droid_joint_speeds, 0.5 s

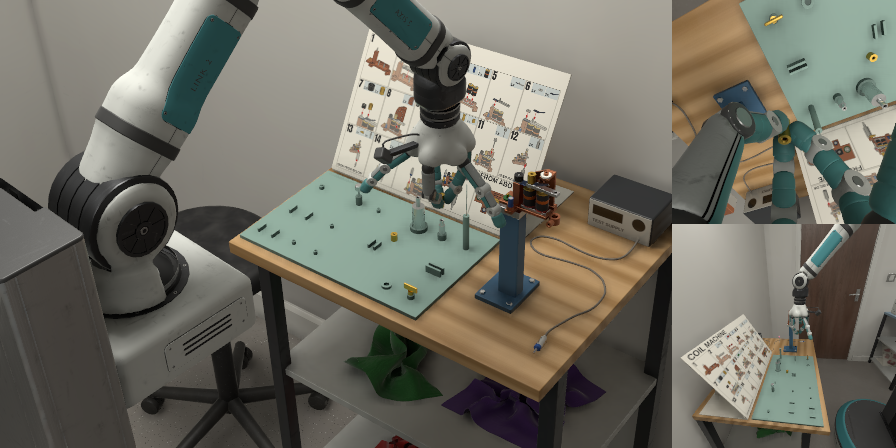R joints 2 38 101 3 40 -23, 614 -14 173, 3 3 -100, 95 31 4, 3, tips 0 -8 145, 111 -36 129, 6 8 146, -7 9 146, -111 -36 130. Torso joints 789. Base. Camera -444 -944 1162, 54 60 -59, 71 -70 -6

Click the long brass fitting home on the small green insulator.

[0.24, 0.10, -0.43, -0.01, 0.32, -0.21, 0.94, 0.000, 0.000, 0.000, 0.000, 0.000, 0.000, 0.000, 0.000, 0.000, 0.000, 0.000, 0.000, 0.000, 0.000, 0.000, 0.000, 0.000, 0.000, 0.000]
